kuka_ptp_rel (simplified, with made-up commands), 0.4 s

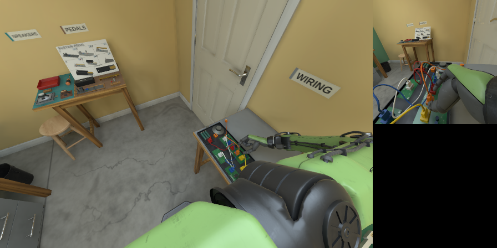R joints -53 74 72 48 99, 256 -479 57, 4 63 -78, 100 -3 2, 17, tips 14 23 124, 15 66 126, 6 43 73, -10 40 66. Torso joints 762. Base. Head -29 52. Camera 116 -37 709, 55 -30 -78, -48 -88 0

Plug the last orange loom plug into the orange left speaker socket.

PTP_REL {A1 -0.03, A2 1.02, A3 -1.95, A4 3.49, A5 1.06}
GRIP(12.3)
SET_thumb({thumb_x 1.2, thumb_y 5.5, thumb_z 0.0})
SET_middle({middle_x 0.8, middle_y -0.2, middle_z 1.2})
